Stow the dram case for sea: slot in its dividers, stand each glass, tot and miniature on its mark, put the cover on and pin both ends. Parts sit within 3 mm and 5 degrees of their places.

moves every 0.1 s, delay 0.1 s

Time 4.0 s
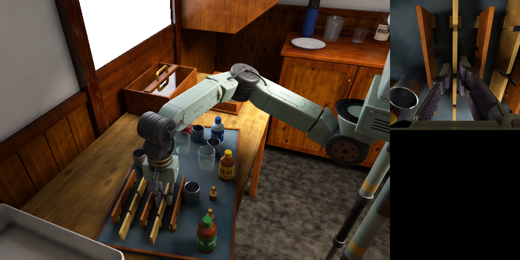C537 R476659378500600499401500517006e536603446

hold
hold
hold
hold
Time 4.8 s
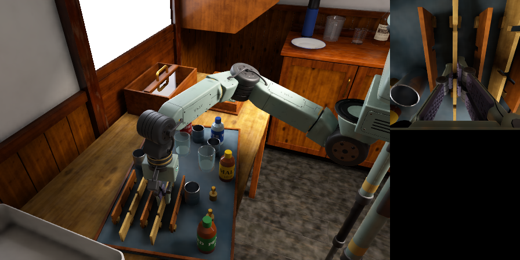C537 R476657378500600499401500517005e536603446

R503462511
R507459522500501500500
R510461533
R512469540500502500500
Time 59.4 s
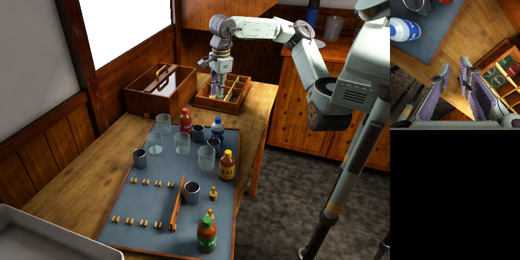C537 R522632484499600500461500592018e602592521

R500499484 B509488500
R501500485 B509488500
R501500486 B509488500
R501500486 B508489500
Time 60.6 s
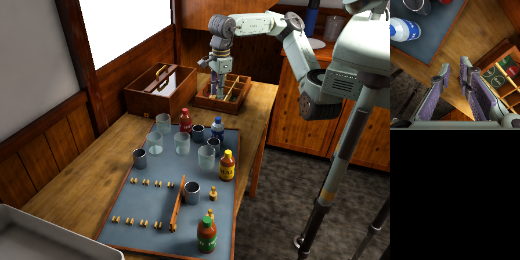C537 R522631484499600500461500592018e595587535

R500500495 B503495500
R500500496 B502497500
R500500497 B502498500
R500500498
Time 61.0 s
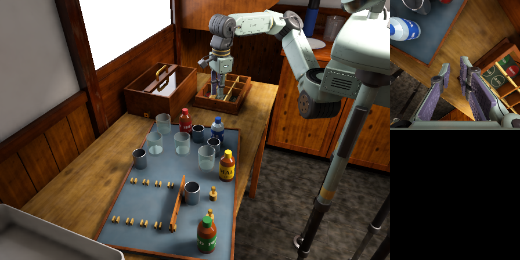C537 R522631484499600500461500592018e594586537

hold
hold
R500500498
R497500490500497500500e487506501
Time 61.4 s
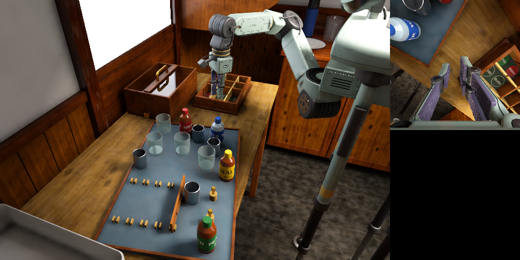C537 R522631484499600500461500592018e594586537

R493499479500494500500e473511500
R488498466500491500500e464505492
R486498457500489500500e455505486
R484498451500487500500e448508482
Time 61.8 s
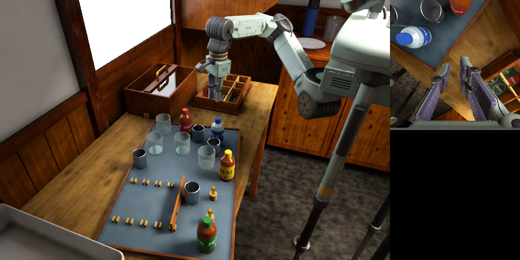C537 R518631473499600500452500588018e585589536

R484498451500487500500e452503477
R484499450500487500500
R484501450500487500500
R484504449499487500500
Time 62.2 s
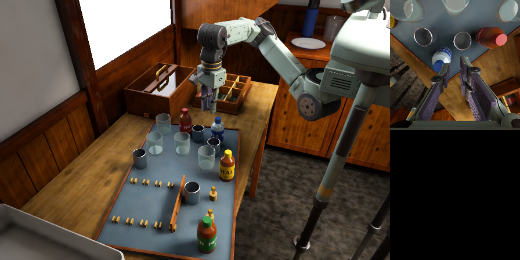C537 R512630452500600500436500577018e564590526

R483507449499487500500e461503466
R483508450500487501500e457515465
R484509450500487501500e459517462
R484510450499487500500
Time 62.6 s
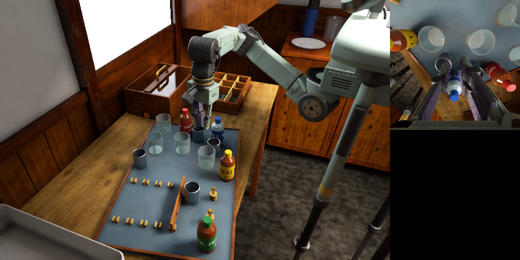C537 R505633430500600500422500563018e546591511

R484509449499486500500
R483509450499487501500
R483509451500487501500
R483509451500487501500
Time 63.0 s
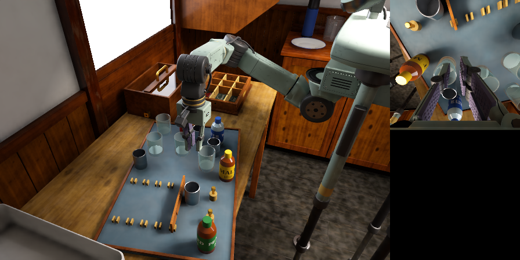C537 R497637408501600500412500547018e533595492

R484509450499487501500
R483509450499487501500
R483510451499487500500
R486513458500489501500
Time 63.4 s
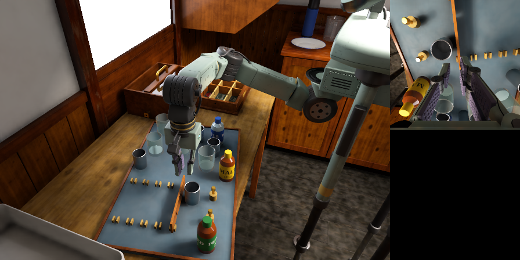C537 R490641387501600500404500529018e526598471

R489515467500491501500e498506467
R492514481499494501500
R495512492
R498508499
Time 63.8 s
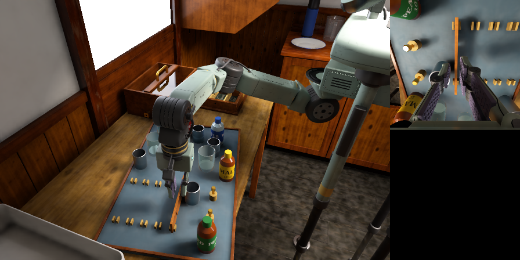C537 R487647375500600500401500517018e524601455

hold
hold
hold
R499503500
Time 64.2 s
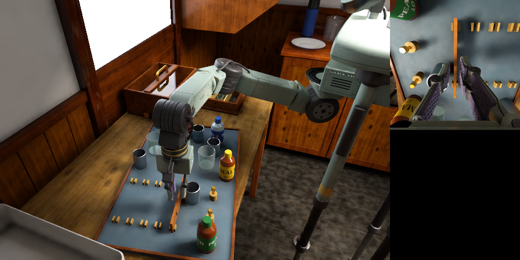C537 R486648375500600500402500517018e524602456

R499507500
R500513501
R500517501
R500518500
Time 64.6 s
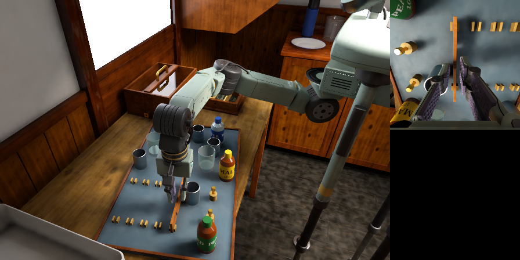C537 R486652375500600500402500517018e523603456

R500517500
R500513500
R500508500
R500503500
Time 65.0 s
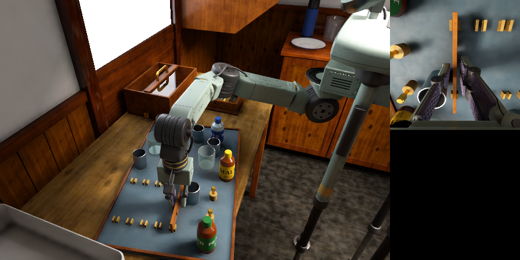C537 R486658375500600500402500517018e522606457

R500501500
hold
R500500500500500500482
hold
hold
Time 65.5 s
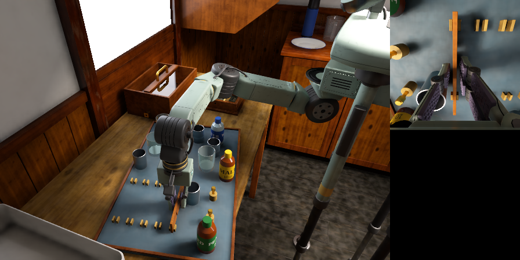C537 R486659375500600500402500517016e522607457

hold
hold
hold
hold
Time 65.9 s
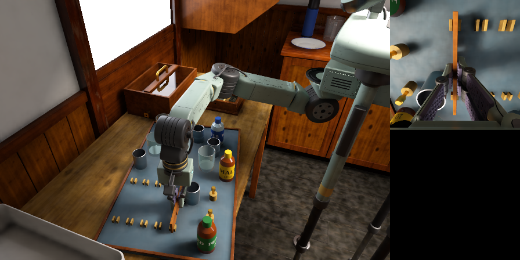C537 R486659375500600500402500517005e522607457

hold
hold
hold
R500492500
R500483500
